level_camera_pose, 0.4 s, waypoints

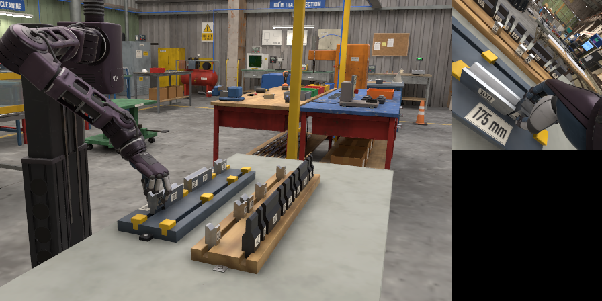R -164 344 982, -1 100 0, 92 1 -40, 21, tips 13 21 104, 21 54 105, 6 55 105, -8 35 47, -18 35 43. Base. Camera 404, 0 22 98, 100 -2 0
R459586496499600500592501460021t500500500i500500500m500500500r500500500l500500500 B500500500

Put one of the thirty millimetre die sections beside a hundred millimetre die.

R459588496500600499591500459006t502522492i498487496m499489495r500499501
